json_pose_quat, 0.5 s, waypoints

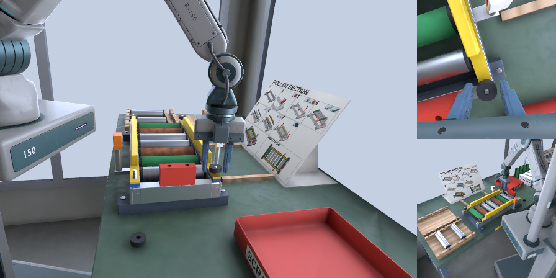R 579 13 95, 1 1 -100, 98 18 1, 39. Base. Camera 601 -544 367, -7 94 -34, 99 11 9
{"arm": {"position": [0.579, 0.013, 0.095], "rotation": [0.001, 0.640, 0.769, 0.004], "gripper": 0.039}, "base": [0.000, 0.000, 0.000]}

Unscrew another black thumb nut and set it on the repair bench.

{"arm": {"position": [0.579, 0.011, 0.095], "rotation": [0.002, 0.959, 0.283, 0.003]}}
